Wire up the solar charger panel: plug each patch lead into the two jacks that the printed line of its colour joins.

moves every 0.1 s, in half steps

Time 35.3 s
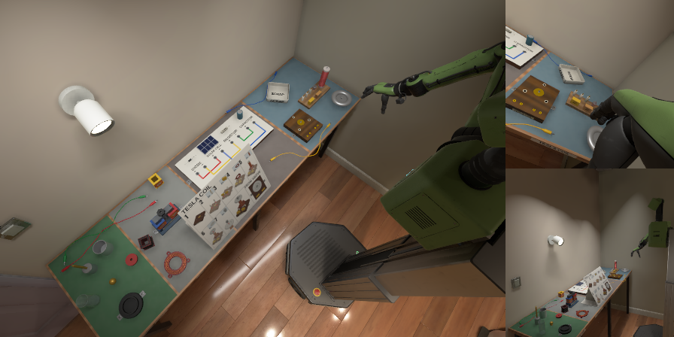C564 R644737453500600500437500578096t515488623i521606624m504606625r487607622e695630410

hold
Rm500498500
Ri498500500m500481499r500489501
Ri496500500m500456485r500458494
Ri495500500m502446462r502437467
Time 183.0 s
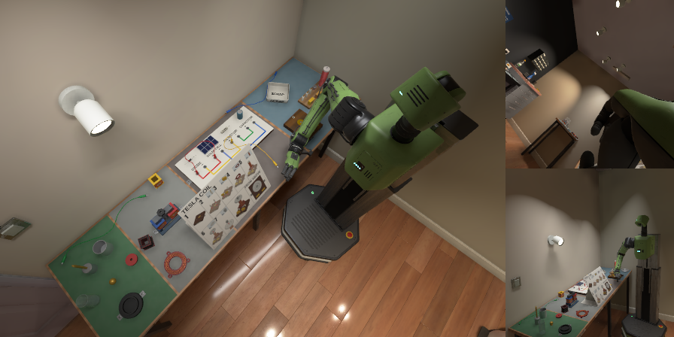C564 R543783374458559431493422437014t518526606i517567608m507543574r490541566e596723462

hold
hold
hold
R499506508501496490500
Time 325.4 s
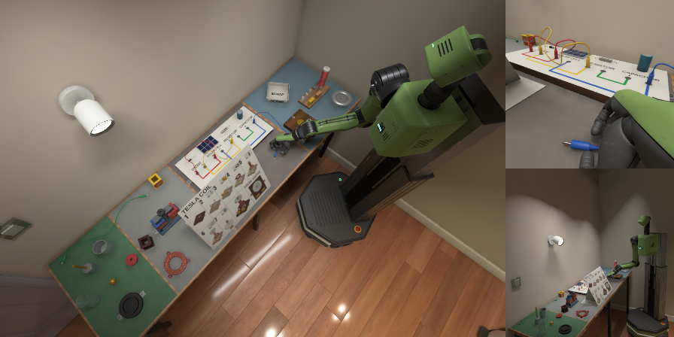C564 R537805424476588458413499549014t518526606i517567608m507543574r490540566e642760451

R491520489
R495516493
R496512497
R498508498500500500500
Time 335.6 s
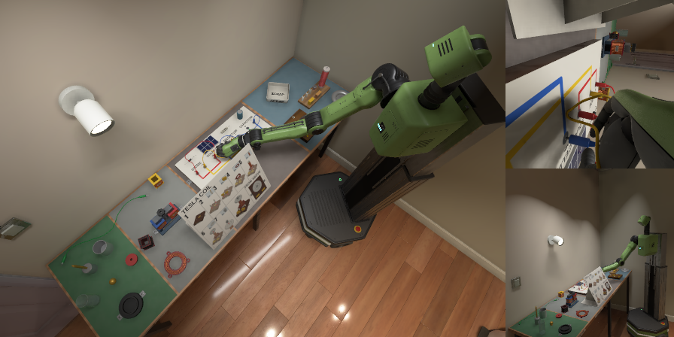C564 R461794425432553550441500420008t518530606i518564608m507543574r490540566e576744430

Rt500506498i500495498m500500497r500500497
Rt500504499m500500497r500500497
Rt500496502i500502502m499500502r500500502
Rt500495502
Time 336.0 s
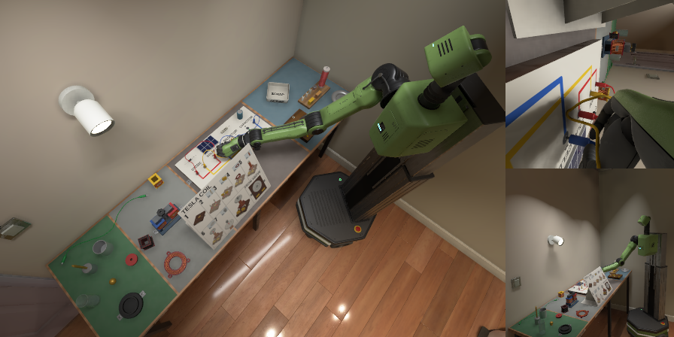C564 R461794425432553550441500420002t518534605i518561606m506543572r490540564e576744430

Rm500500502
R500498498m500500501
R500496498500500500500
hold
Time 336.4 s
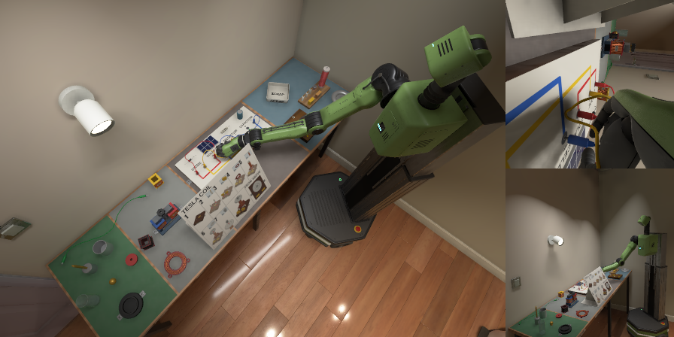C564 R461793425432553550441500419008t518530607i518563608m506543574r490540566e576744430

hold
R502500498
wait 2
R500500500
Rt500505500i500495500
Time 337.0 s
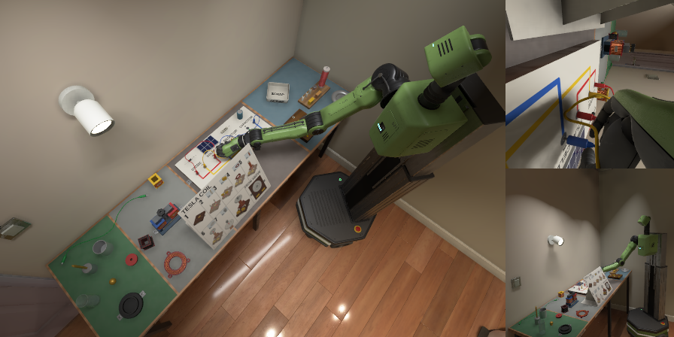C564 R461793425432553550441500419008t518530607i518563608m506543574r490540566e576745430

hold
Ri500495500
Rt500502500i501495500
Ri501495500
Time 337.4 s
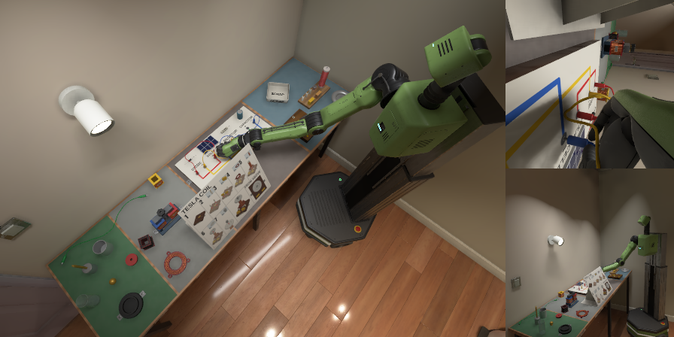C564 R461793425432553550441500419000t518535607i518557608m506543574r490540566e576745430

Rt500496500i501494500
Rt500502498i500496497
Rt501512494i502489493m500500498r500500498
Rt502520489i503484488m500500497r500500497
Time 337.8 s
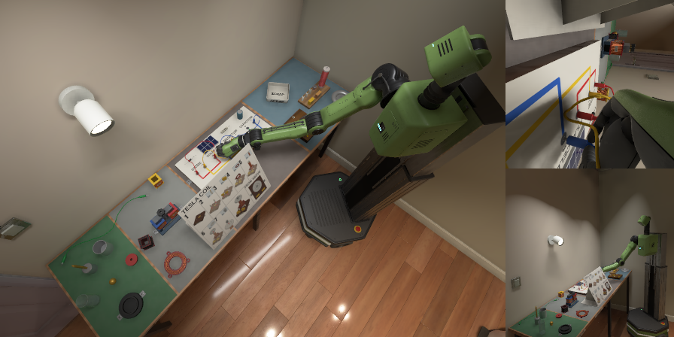C564 R461793425432553550441500419000t517534607i519554608m506543574r490540566e576745430

Rt503522487i505481486m500500497r500500497
Rt503522486m500500497r500500497
Ri505480485m500500497r500500497
Rm500500497r500500497
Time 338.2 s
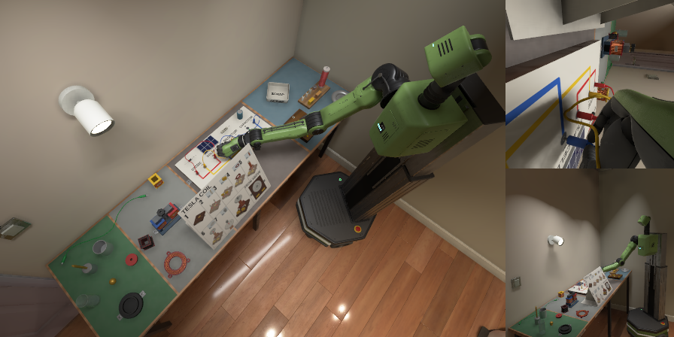C564 R461793425432553550441500419000t517535607i519555609m506543570r490540561e576745430

Rm500500497r500501497
hold
R500502500t503522485i505479484m500500497r500501497
R500506502
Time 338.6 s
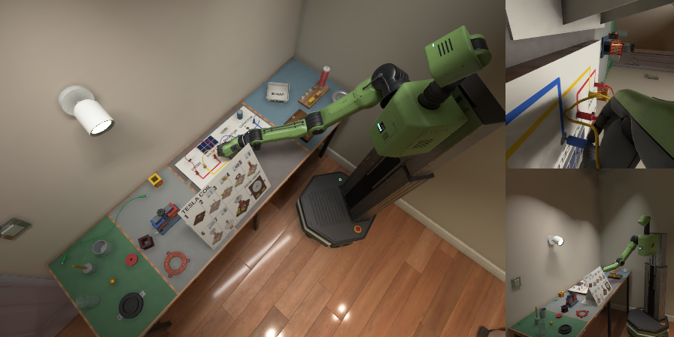C564 R461793425432553550441500419000t517535607i519555609m506543566r490541557e576745430

R502510502m500500497r500501498
R502514502
R504518502
R506520501t504520487m500502499r500501500
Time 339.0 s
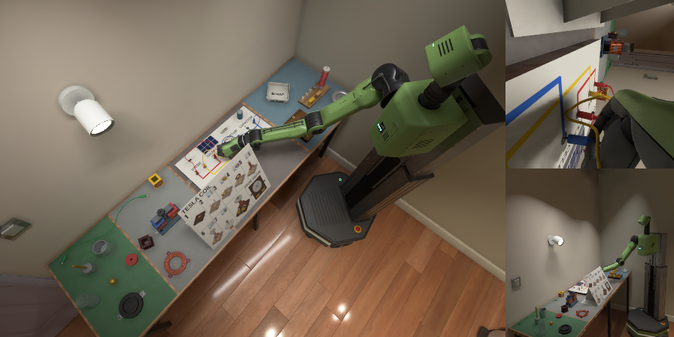C564 R460794425431552550441499419000t516538605i519552607m506543563r490542556e575744430

R510524503
R510528503
hold
R510528503
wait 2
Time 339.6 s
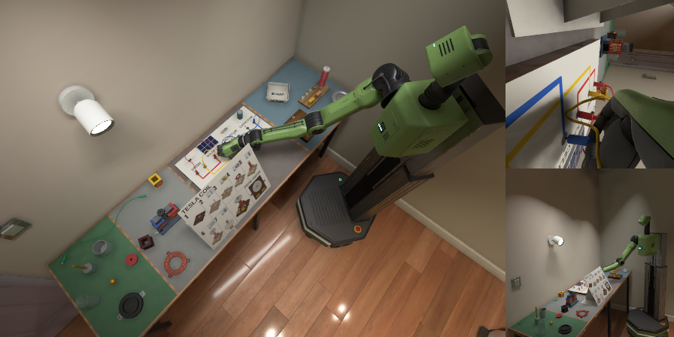C564 R460794425431552550441498419000t516539605i519552607m506545562r490543556e575744430

R508516501
R504504502
R504502502
hold
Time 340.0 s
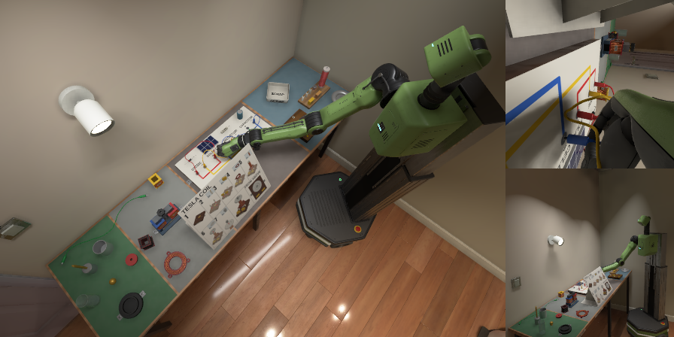C564 R460793425432553550441499420000t516539605i519552607m506545562r490543556e576744430

hold
hold
R500500500500500500500
hold
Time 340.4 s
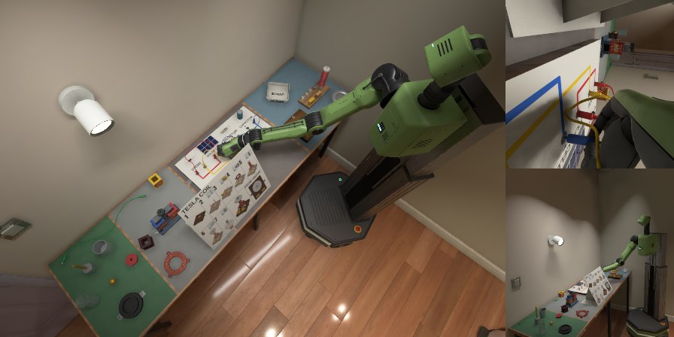C564 R460793425431553550441499420000t517539605i519552607m506545562r490543556e576744430

hold
R502500500
R500500500
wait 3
Ri504482487
Rt503516490i503485489m500500501r500500501
Rt502506497i501496496m500501504r500498504
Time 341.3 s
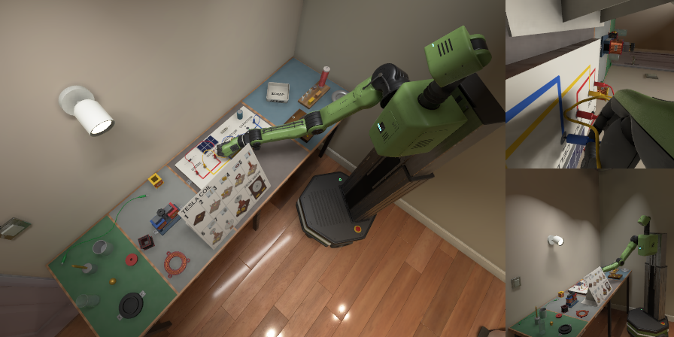C564 R460793425431553550441499420000t517539605i519552607m506545563r490543556e575744430

Rt501494501i499509500m500499506r500500506
Rt500490503i498512501m500499507r500498508
Rt500489503i498512501r500498506
Rt500494500i499506500
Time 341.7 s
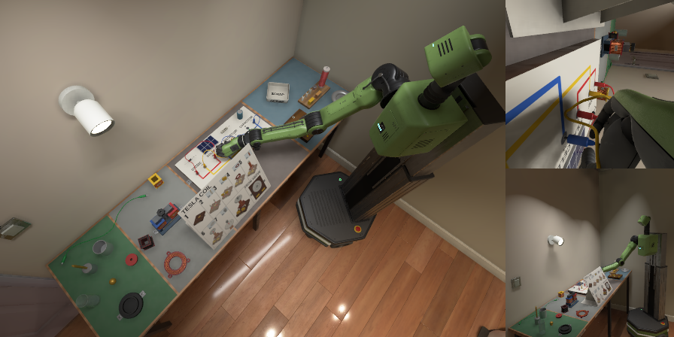C564 R460793425432553550441499420009t517530608i518564608m506544570r490540565e575744430

Rt500499499m500500502
R500498500i500499500m500499504
hold
hold
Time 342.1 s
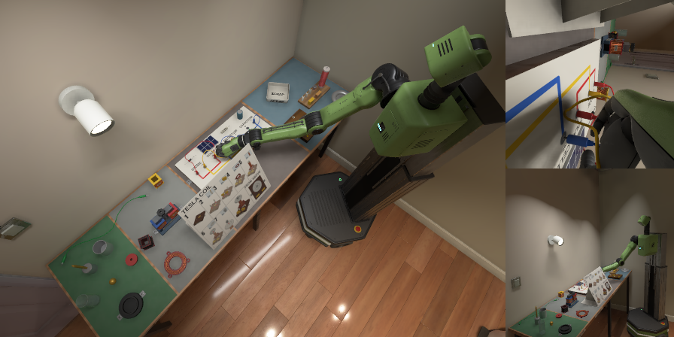C564 R460793425432553550441499420011t517528607i517565608m506543574r490540566e575744430

hold
hold
R502506500
R506514501
R508518499
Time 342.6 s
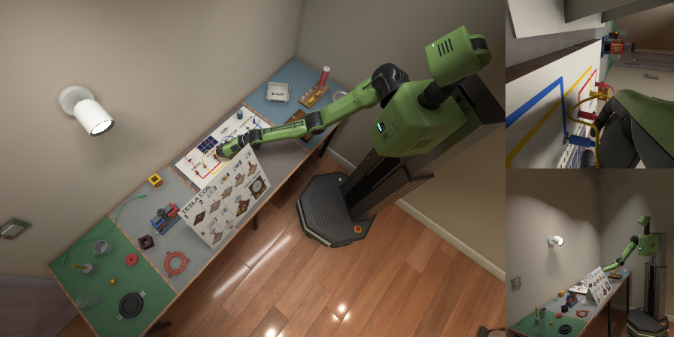C564 R461794425431553550441499420010t517528607i517565608m506543574r490540566e576744430

R508518499
R506512499
hold
hold
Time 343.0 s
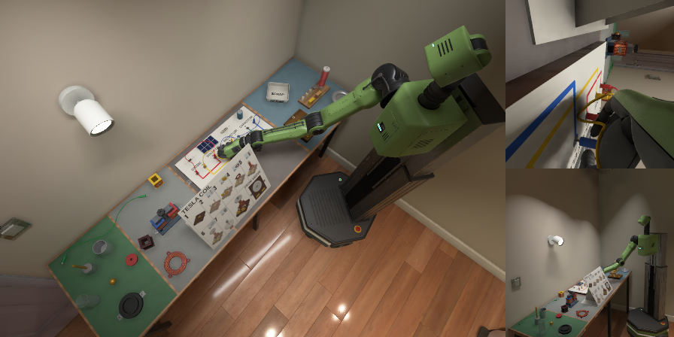C564 R462797425431553550441499419010t517528607i517565608m506543574r490540566e576745430

hold
R498498498
R496498498
R496496498
hold
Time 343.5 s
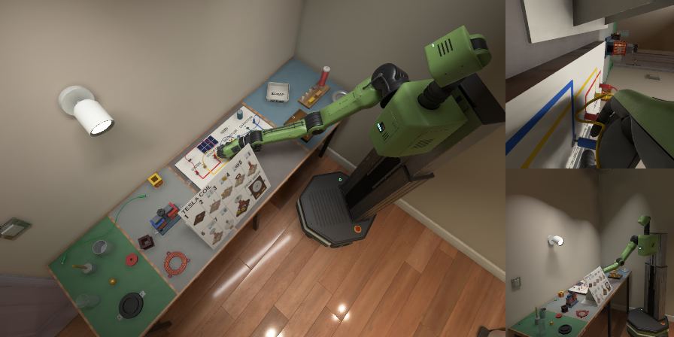C564 R461797425431553550441499419010t517528607i517565608m506543574r490540566e576744429

R498498498
hold
hold
hold
Rt500504499i500496500
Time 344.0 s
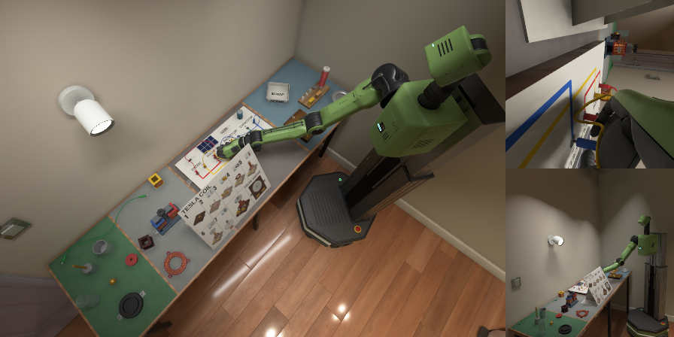C564 R461796424431553550441499419010t517529607i518565608m506543574r490540566e575744429

Rt500505499i500495500
Rt500504500i500495500
Ri500495500
Rt500502500i500495500
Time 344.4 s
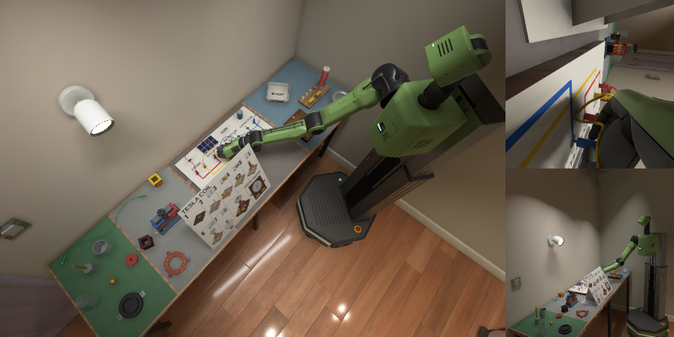C564 R461797424431553550441499419002t517533607i518558608m506543574r490540566e575744429

Ri501495500
Rt501500500
Rt501506497i501493496m500500498r500501499
Rt502514493i503487492m500500497r500500497
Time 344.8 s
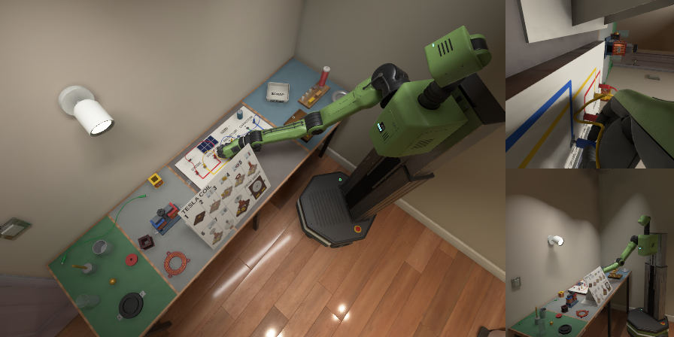C564 R461796424431553550441499419000t518534606i519555608m506543573r490540565e575744429

Rt502519489i504483488m500500497r500500497
Rt502517490i504484489m500500497r500500497
Rt502513493i503488492m500500497r500500497
Rt501510495i502490494m500500497r500500497
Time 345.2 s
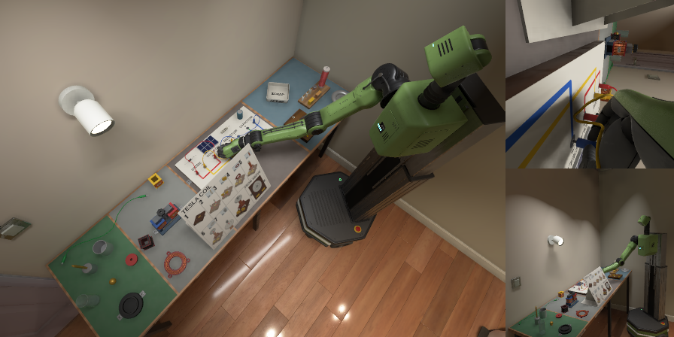C564 R461796424431553550441499419000t518535606i519556608m507543570r490540561e575744429

Rm500500497r500500497
Rm500500497r500501497
hold
R500504500m500500497r500501498
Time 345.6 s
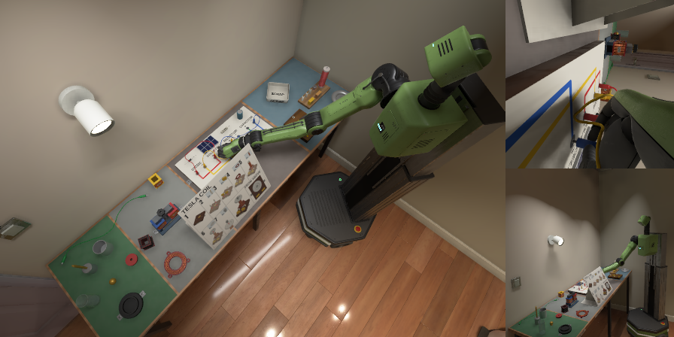C564 R461796424431553550441499419000t517535606i519556608m507543566r490541558e575744429

R502506502
R502508502t501511494i502489493m500501498r500501499
R502508502502500498500t502513493i503487492r500501499
Rt502515492i501485490m500501499r500501499
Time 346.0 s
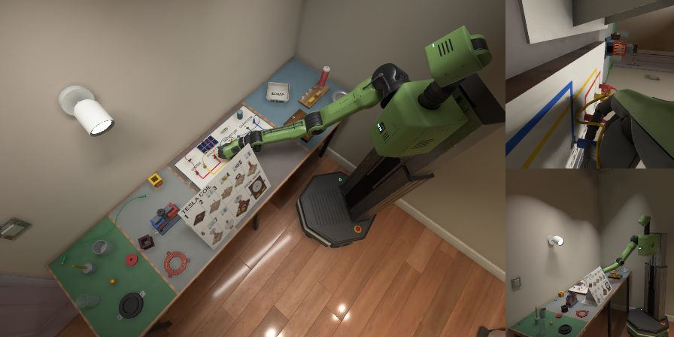C564 R461797424431553550441500419000t516535606i520556609m507544563r490542556e575744429

Rt503517490i500483488
R500502502500500500500t504519489i504481487
Rt504521487i504480485
hold
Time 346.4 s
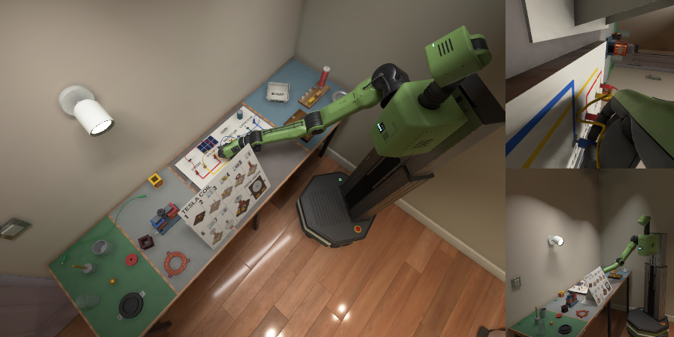C564 R461797425432553550441500419000t516535606i518556609m507545563r490543556e575744429

Ri505479485
hold
hold
R502506500
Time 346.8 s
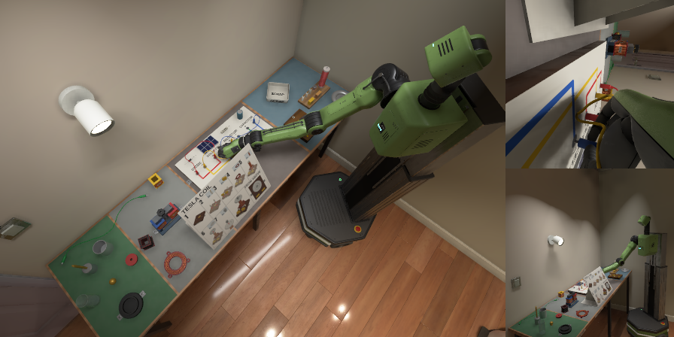C564 R461797425432553550441500419000t516535606i518556609m507545563r490543556e575744429

R502510502
R502514502
R502516502
R504520503
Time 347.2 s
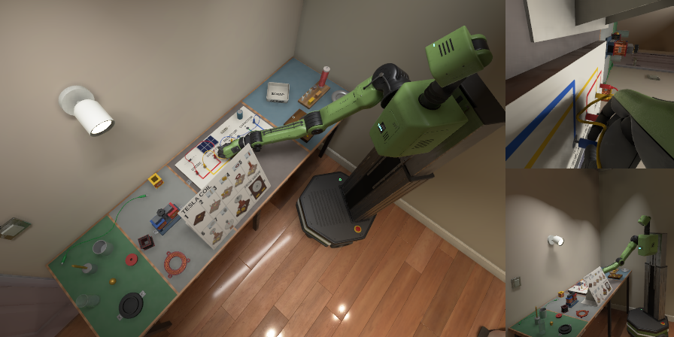C564 R461797425431552550441499419000t515536606i518556610m507545563r490543556e574743429

R504522503
hold
hold
hold
hold
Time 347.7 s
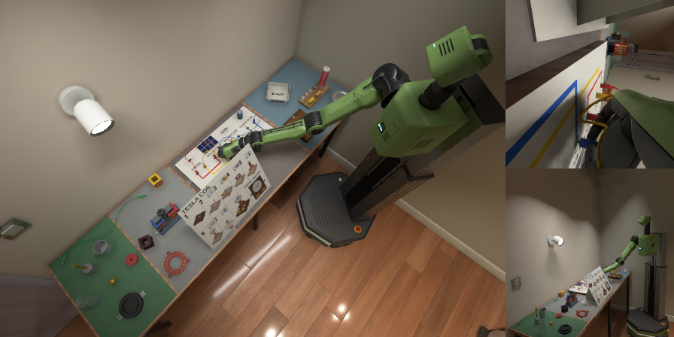C564 R461798425431552550441499419000t515536606i518556610m507545563r490543556e574743429

hold
R506520503
R508524503
hold
hold
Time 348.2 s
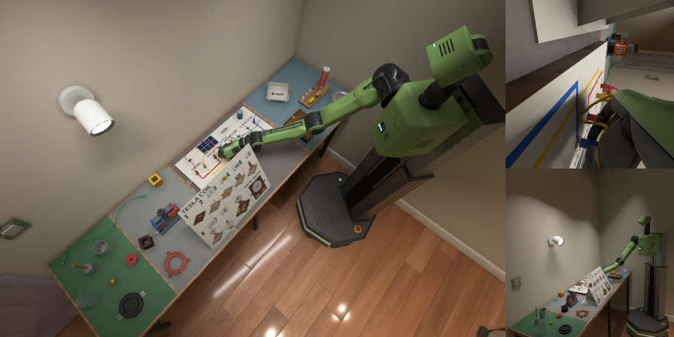C564 R461798425431552550441499419000t514536606i518556610m507545563r490543556e574743429

hold
R507522505
hold
hold
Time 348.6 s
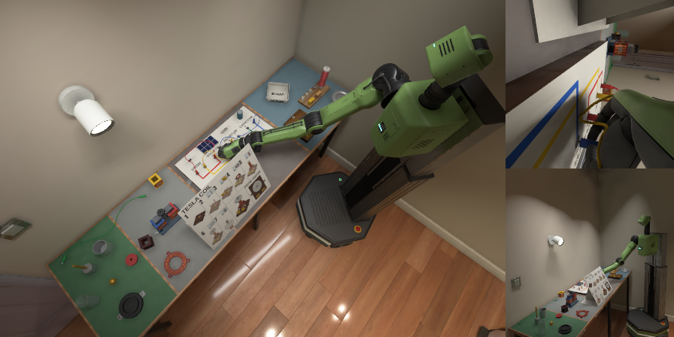C564 R461798425431552550441499419000t514536606i518556610m507545563r490543556e574743429

hold
hold
hold
R509526505
R509528505
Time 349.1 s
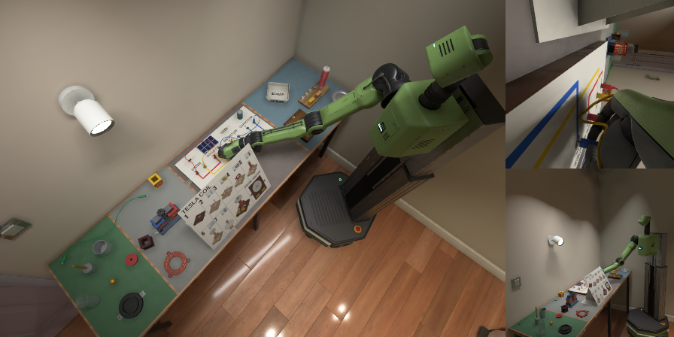C564 R461798425431552550441499419000t514536606i518556610m507545563r490543556e574743429

hold
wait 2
R511530507
hold
hold
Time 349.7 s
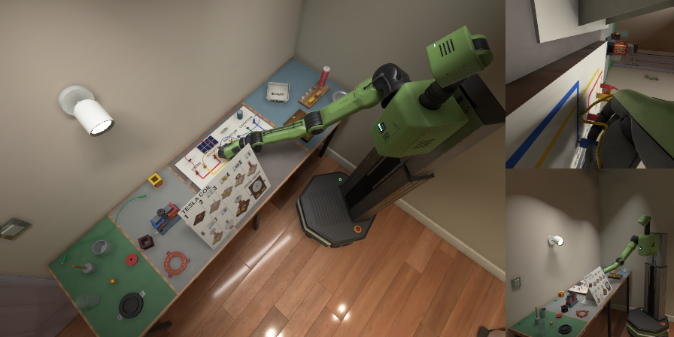C564 R461798425430551550441498419000t514536606i518556610m507545563r490543556e574743429

R507516505
R504504503
R502502502
Rt505521487i505478483
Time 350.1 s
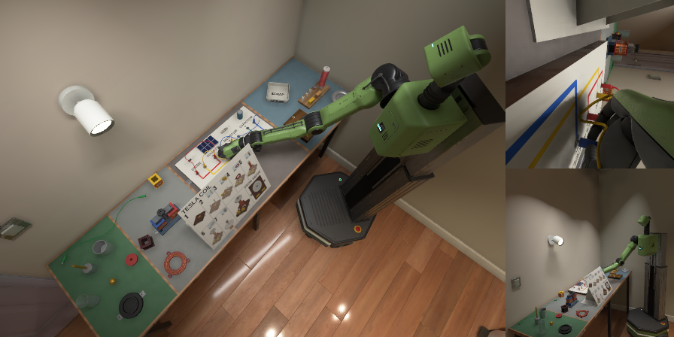C564 R461798425431553550441500419000t516536606i518556610m507545563r490543556e575744429

R504504502
hold
hold
R502504502
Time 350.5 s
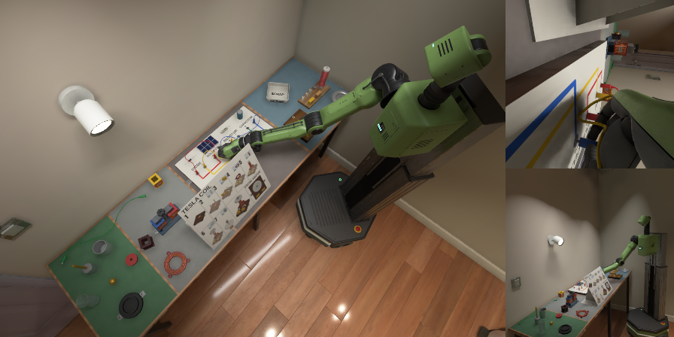C564 R461797425431553550441499419000t516536606i518556610m507545563r490543556e575744429

R502504500t504518489i504481486m500500501r500500501
R502504500t503507497i502493493m500499506r500499505
R502502500t502497500i500504497m500501508
R500496500t502494501i499507498m500499509r500497507
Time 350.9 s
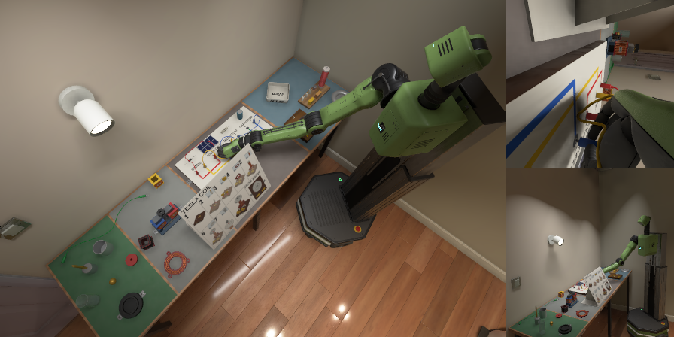C564 R461797425432553550441500419001t517535606i519558607m507545570r490542560e575744429

R498490500t502493502i499507499m500500505r500498506
R494482501t500496500
R496482500i500501500m500500501
R496488500
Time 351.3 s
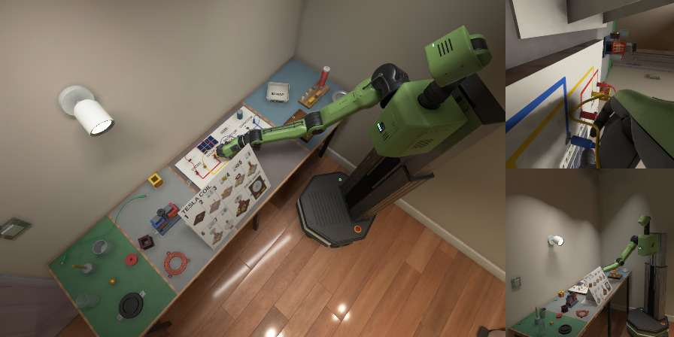C564 R461794425432553550441500419009t517530606i518564607m507544574r490540566e575744430

Rt500501500
hold
hold
R502498502
R502496502
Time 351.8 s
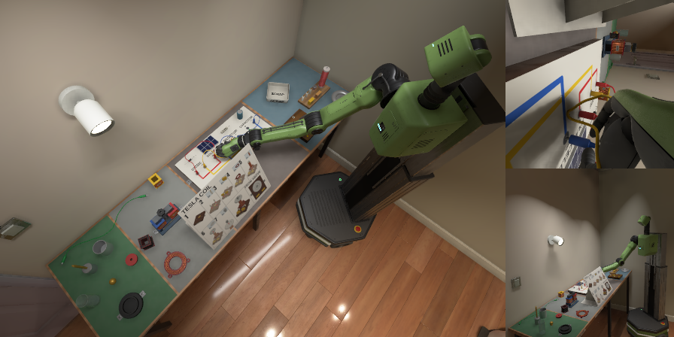C564 R460794425432553550441500420008t518531607i518564607m507544574r490540566e575744430

R502496502
hold
R500500500500500500500
hold
Rt500503500i500496501
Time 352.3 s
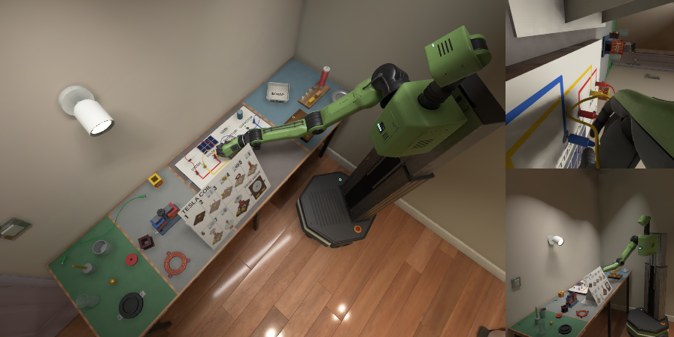C564 R461794425432553551441500420008t518531607i518564607m507544574r490540566e576744430

Rt500504500
Rt500504500i500495500
Ri501494500
Rt500502500i501495500
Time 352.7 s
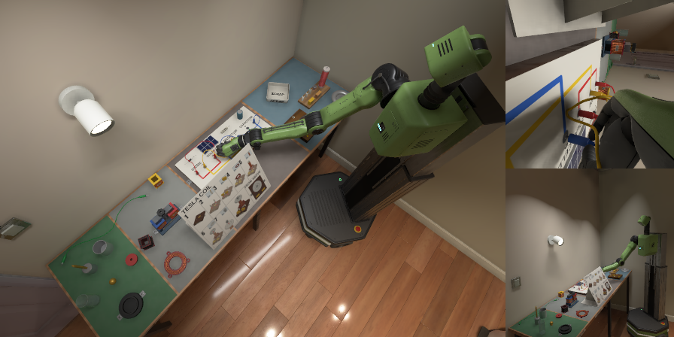C564 R461794425432553550441500420001t518535607i518558608m507544574r490540566e576744430

Rt500502500i501495500
Rt500498499i500499499
Rt501507496i502491495m500500499r500501499
Rt502515491i503485490m500500497r500500497
